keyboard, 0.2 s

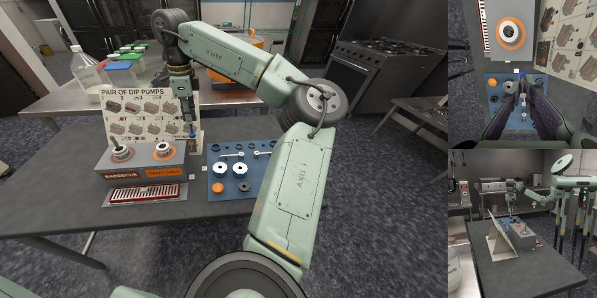R -119 293 461, 1 100 0, -9 0 100, 9. Base. Camera 1335, 0 69 72, 100 0 0

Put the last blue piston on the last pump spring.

> a46 r11 s20 x9
